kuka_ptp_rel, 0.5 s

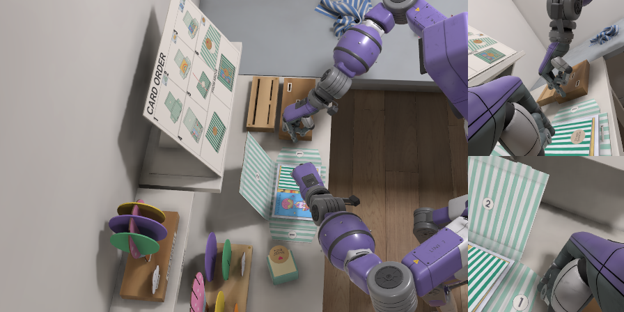R joints 123 57 -112 113 48 -43 85, 549 -155 46, 1 30 -96, 100 -2 0, 0, tips 21 44 80, 18 47 124, 6 44 74, -10 40 66. L joints 124 46 -115 112 66 -8 19, 511 7 82, 18 -36 -91, -42 81 -40, 0, tips 21 -44 80, 18 -47 124, 6 -43 74, -10 -40 66. Torso joints 365. Base. Camera 475 878 1596, 14 -52 -84, -99 -11 -9

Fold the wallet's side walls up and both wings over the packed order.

R: PTP_REL {A1 0.64, A2 -0.72, A3 -2.44, A4 2.30, A5 -3.93, A6 -4.19, A7 2.67}
L: PTP_REL {A1 17.79, A2 -8.39, A3 -26.62, A4 -7.52, A5 -19.95, A6 26.28, A7 25.46}
SET_torso({t1 -1.6})
